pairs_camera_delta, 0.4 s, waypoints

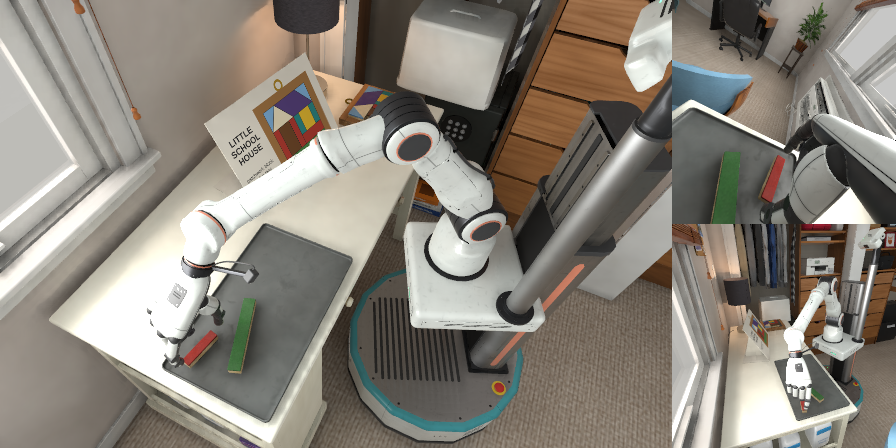R -307 258 962, 0 61 79, -58 64 -50, 65, tips 22 8 177, 21 126 178, 9 62 105, -14 57 93, -30 55 84. Base. Camera 1760, 3 -61 -79

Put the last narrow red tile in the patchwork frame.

position x=-2 y=+2 z=-2 rotation rx=-0.5 ry=-0.4 rz=+0.4 grip=-1 thumb thumb_x=+0 thumb_y=+0 thumb_z=+0 index index_x=+0 index_y=+0 index_z=+0 middle middle_x=+0 middle_y=+0 middle_z=+0 ring ring_x=+0 ring_y=+0 ring_z=-1 little little_x=+0 little_y=+1 little_z=-1
